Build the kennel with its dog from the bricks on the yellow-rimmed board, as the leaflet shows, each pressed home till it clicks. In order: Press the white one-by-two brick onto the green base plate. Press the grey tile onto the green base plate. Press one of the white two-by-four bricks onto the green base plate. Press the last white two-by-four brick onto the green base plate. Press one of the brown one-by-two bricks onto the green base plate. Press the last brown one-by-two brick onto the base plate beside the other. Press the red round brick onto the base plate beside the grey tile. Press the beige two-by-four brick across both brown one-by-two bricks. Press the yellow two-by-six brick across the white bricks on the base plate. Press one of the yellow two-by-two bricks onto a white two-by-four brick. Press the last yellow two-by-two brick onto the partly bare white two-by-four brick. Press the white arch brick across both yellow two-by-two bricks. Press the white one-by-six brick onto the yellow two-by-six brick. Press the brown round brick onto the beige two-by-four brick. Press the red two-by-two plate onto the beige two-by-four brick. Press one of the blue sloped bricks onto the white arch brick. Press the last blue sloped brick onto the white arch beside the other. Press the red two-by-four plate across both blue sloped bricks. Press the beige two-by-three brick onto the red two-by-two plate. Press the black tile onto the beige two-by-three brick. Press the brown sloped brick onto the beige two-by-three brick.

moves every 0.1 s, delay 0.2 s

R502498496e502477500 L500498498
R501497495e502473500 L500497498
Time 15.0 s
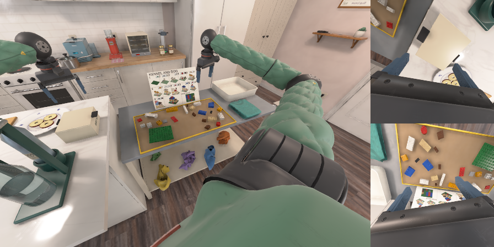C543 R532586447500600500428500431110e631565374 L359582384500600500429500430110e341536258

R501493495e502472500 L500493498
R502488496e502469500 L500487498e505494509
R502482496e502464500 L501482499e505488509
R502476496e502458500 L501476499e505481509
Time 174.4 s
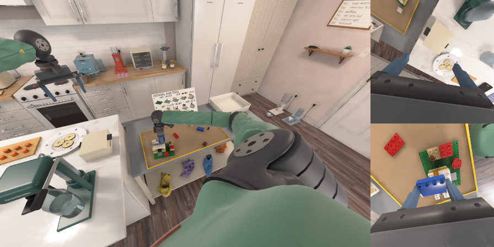C543 R455685401500600500519500402063e582620383 L360581384500600500429500430110e342536258

R484509487
R493507493
R498504497
R500501498
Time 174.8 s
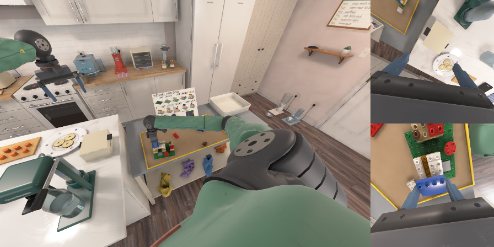C543 R446689394500600500522500403063e572627382 L361581384500600500429500430110e342536258

hold
hold
hold
R500501499
R501503499
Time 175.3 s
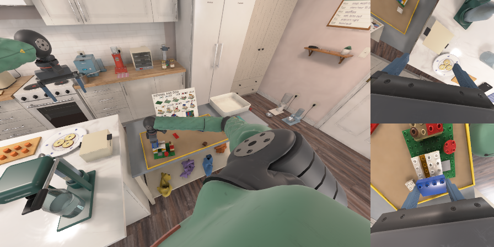C543 R445690393500600500522500403063e572628382 L361581384500600500429500430110e342536258

R501504499
R501502499
R499501499
hold
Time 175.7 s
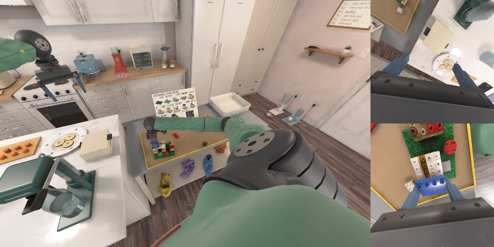C543 R446691394500600500522500403063e572628381 L361581384500600500429500430110e342536258

R499499498
R500499497
R501499498
R503500500
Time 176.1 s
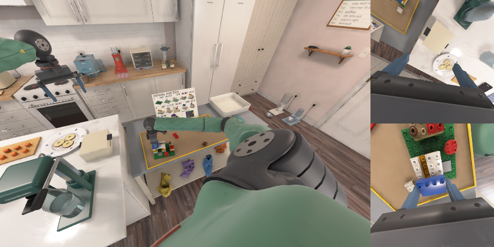C543 R445692394500600500522500403063e571628382 L361581384500600500429500430110e342536258

R502506499
R501511498
R501515497
R501516497500500499500
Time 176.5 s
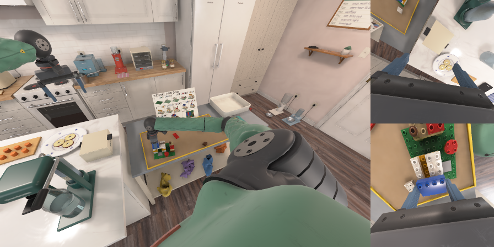C543 R446692394499600500522500403063e572628381 L361581384500600500429500430110e342536258

R501511497
R501506498
R501503498
R500500499
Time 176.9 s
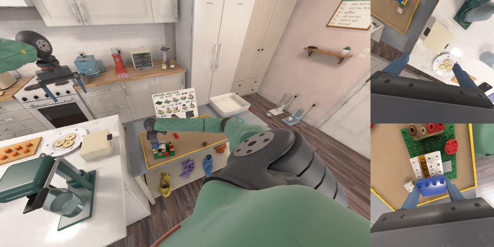C543 R445693395499600500522500403063e571629382 L360581385500600500429500430110e342536260

R500499499
hold
hold
hold
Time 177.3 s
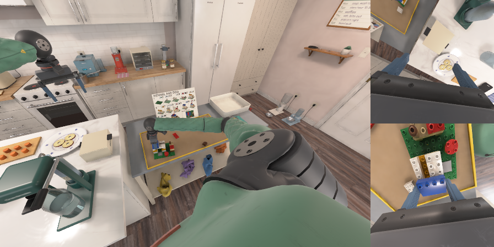C543 R445692394500600500522500403063e572629381 L360581385500600500429500430110e342536258

R501499499500500499510
R500499499500500499507
hold
R500498498
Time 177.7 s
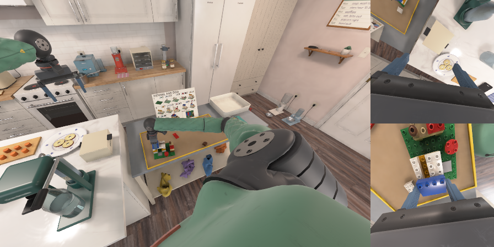C543 R446693394500600500522500403071e572629381 L361581384500600500429500430110e342536258

R501496498
R501485498
R503473501500499500500
R517471510500496500500
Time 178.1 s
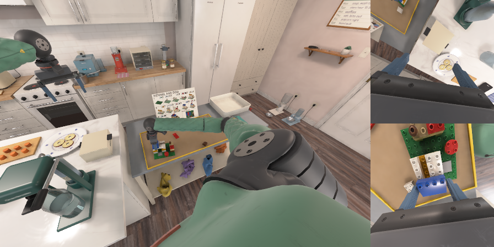C543 R446692393501600500522500403070e571629381 L361581384500600500429500430110e342535258

R533477519500493500500
R543484526500490500500
R546491527500487500503
R548495528500485500500
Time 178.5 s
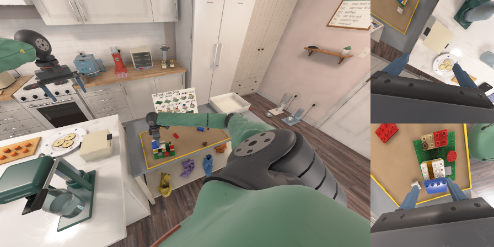C543 R453682398501600500528500404070e579621384 L361581384500600500429500430110e342536258

R546496527500485500504
R545497527500485500500
R547498529500485500500
R546498528500485500500
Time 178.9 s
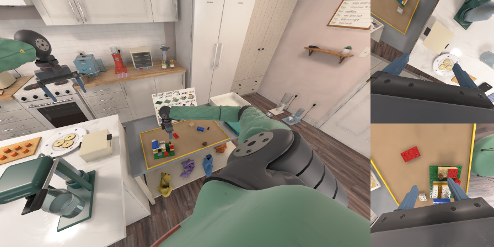C543 R474680412500600500550500413074e599605384 L360581384500600500429500430110e341536258

R547498528500485500500
R547499527500486500503
R547498528501486500500
R546498528501485500500
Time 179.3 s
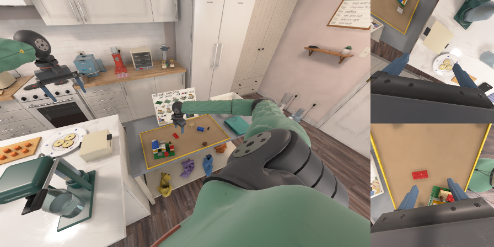C543 R492680423500600500566500425074e609596382 L360581384500600500429500430110e341536258

R546499527500485500500
R545500527500486500500
R547502528500485500500
R546507527500485500500
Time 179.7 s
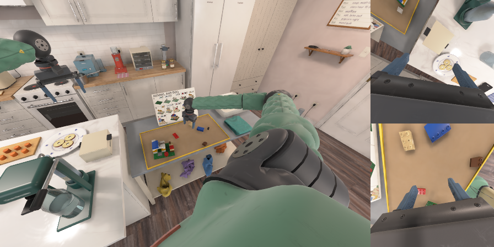C543 R514680437500600500582500443077e621581379 L360581384500600500429500430110e341536258

R544512526501486500500
R535522520501489500500
R524529514501492500500
R511528505500496500500
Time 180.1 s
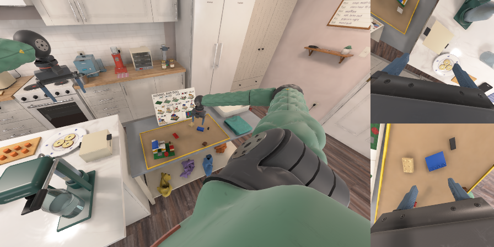C543 R533685449500600500592500462077e624577377 L360581384500600500429500430110e341536258

R503520501
R500511499e490514504
R500505498e491511504
hold
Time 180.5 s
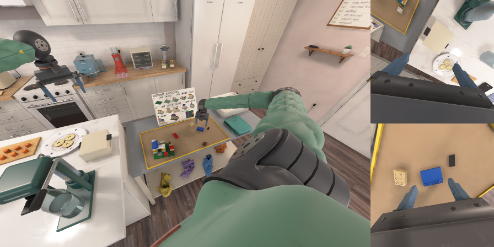C543 R537696451499600499594500466077e623581377 L360581384500600500429500430110e341536257

hold
hold
hold
R499512498
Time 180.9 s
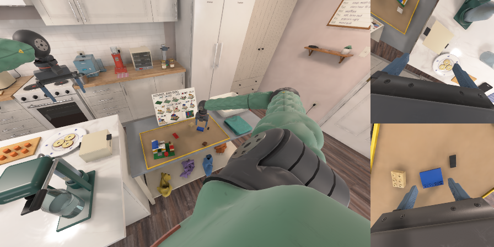C543 R537697451500600500594500466077e623581377 L360581384500600500429500430110e341536257

R499524498
R499526498
R500519499
R500510498
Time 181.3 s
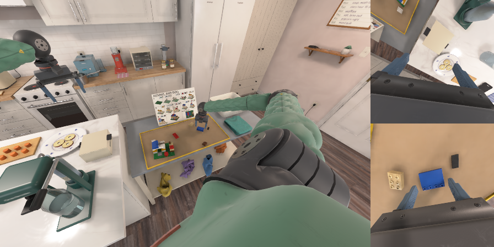C543 R537704451500600500594500466077e620586378 L360581384500600500429500430110e341536258

hold
hold
R500497499501500500460
R500498499501500500460
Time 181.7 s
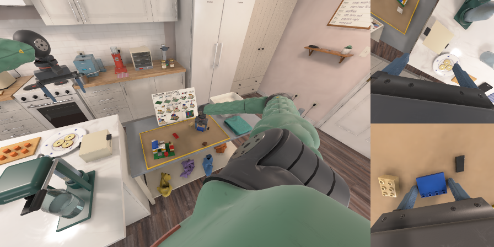C543 R537708451500600500594500466077e619588377 L360581384500600500429500430110e341536257

R501498499500500500460
hold
R500498499500500500490
R500498499500500500490
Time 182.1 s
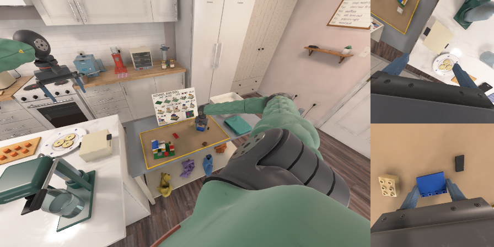C543 R537708451500600500594500466063e620588378 L360581384500600500429500430110e341536258

R500498498500500500490
hold
hold
R500498499
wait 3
R500484499
R499468498
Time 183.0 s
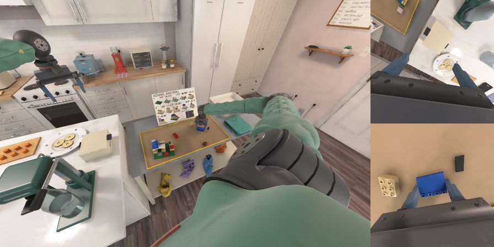C543 R537708451500600500594500466063e619588378 L360581384500600500429500430110e341536257

R496454496500503500500
R488450490500507500500
R477452483500511500500
R467463476500514500500
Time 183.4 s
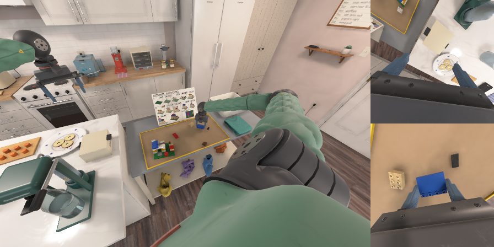C543 R536698450500600500594500465063e622582377 L360581384500600500429500430110e341536257

R460474472500515500500
R456482470500516500500
R454489468499515500500
R453493467499515500500
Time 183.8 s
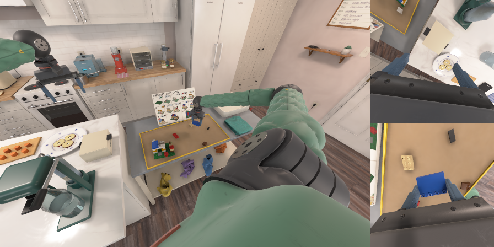C543 R523682442500600501585501448063e623578378 L360581384500600500429500430110e341536258

R454497467500515500500
R453498467500516500500
R454498467500515500500e468535508
R453498467500515500500e465534508
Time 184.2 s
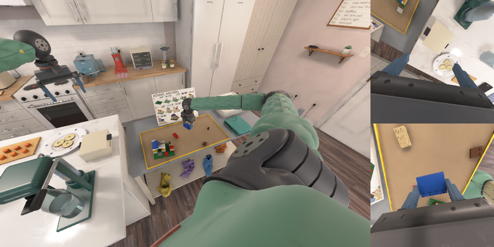C543 R501679427500600500569500428063e614591381 L360581384500600500429500430110e341536257

R453499467500515500500e463535507
R454499468500515500500
R453501466500515500500
R454501468500515500500
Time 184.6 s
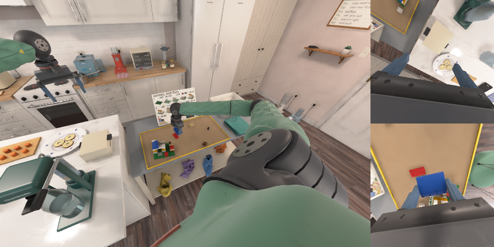C543 R481679413500600500551500414063e601604384 L360581384500600500429500430110e341536258

R457504469500515500500
R461506472500513500500
R471508478500510500500
R482509487501506500500
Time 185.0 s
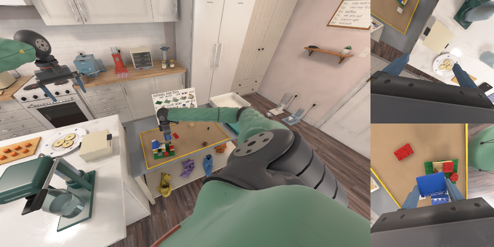C543 R465681402500600500533500406063e590614384 L360581384500600500429500430110e342536258

R491508493500503501500
R497504497
R500501498
hold
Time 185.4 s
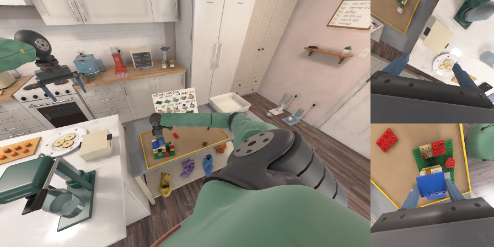C543 R456685396500600500523500403063e582621383 L361581384500600500429500430110e342536258

hold
hold
R500504499501500499500
R501510499
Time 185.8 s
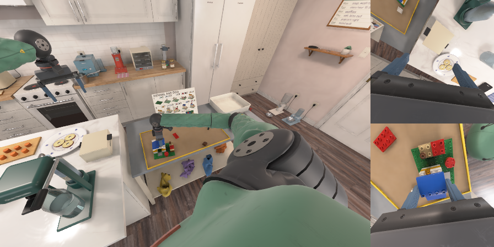C543 R455686396500600500523500403063e581622383 L360581384500600500429500430110e342536258

R500512498
R500509499
R500506499
R500503499
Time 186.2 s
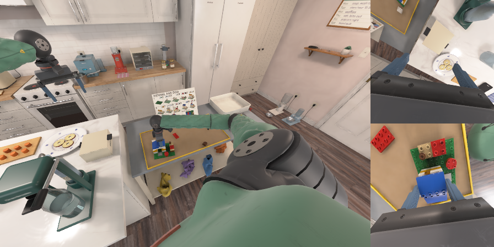C543 R455690396501600500523500403063e581623382 L360581384500600500429500430110e342536258

R499501499
R498499500
R499499498
R500499496
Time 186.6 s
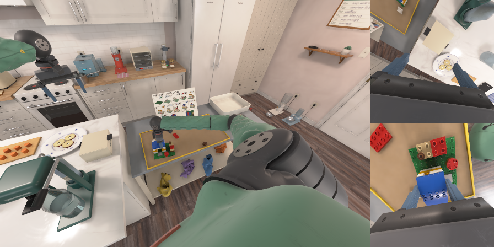C543 R455692396501600500523500403063e580624382 L360581384500600500429500430110e342536258

R501499497
R501500499
R502505499
R502511498
